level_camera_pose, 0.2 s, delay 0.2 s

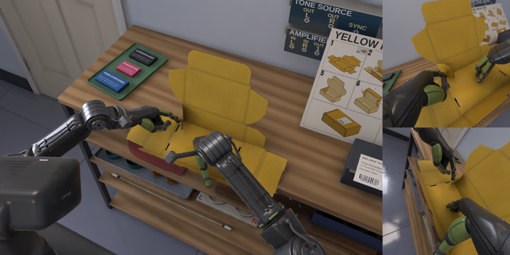R -16 900 618, 2 100 -5, -17 5 98, 96, tips 13 -20 119, 21 105 125, 4 104 126, -13 107 122, -28 104 102. L -134 892 729, 45 88 -15, -60 17 -78, 0, tips 32 -78 94, 27 -110 121, 5 -40 64, -10 -38 59, -22 -37 54. Base. Camera 1704, -4 76 65, 100 6 0
R496725405502600495483505598096t500500500i500500500m500500500r500500500l500500500 L466723432545588485440517422000t500500500i500500500m500500500r500500500l500500500 B500500500

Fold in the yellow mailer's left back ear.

R497728404501600492482508598096t495505501m502507500 L478726432543590489441518421000t501500501i503500500m500500501l500500501
